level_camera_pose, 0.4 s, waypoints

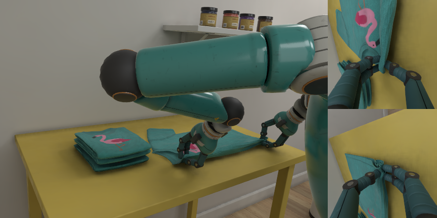R 411 353 982, -35 79 49, 45 61 -66, 4, tips 0 -12 144, 12 9 145, -12 9 145. L 93 351 775, -35 79 51, 44 61 -66, 3, tips 0 11 144, 12 -10 146, -12 -10 146. Base. Camera 1138, 2 25 97, 100 -7 0
R603588495465579549545561434004t500500500i500500500m500500500 L523588444465579551544561434003t500500500i500500500m500500500 B500500500

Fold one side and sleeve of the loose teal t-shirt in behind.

R603588495466581548546559434030t500488502i500514502m500514502 L523587444467580549545559433029t500514501i500487502m500487501
